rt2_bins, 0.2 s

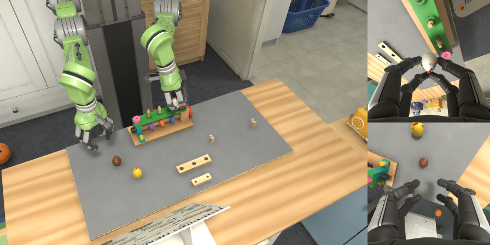R 495 -240 129, 0 0 -100, 44 -90 0, 34, tips 18 -25 147, 18 25 147, -18 25 147, -18 -24 146. L 484 59 162, 13 24 -96, -87 50 1, 27, tips 18 22 147, 18 -20 146, -18 -4 147, -18 8 146. Base. Camera 1131 -249 869, -59 30 -75, 43 90 2

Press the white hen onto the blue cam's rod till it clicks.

0 128 128 128 128 128 128 186 128 128 128 128 128 128 128 128 128 128 128 128 118 123 134 127 127 86 231 128 128 128 128 128 128 128 128 128 128 128 128 128 128 128
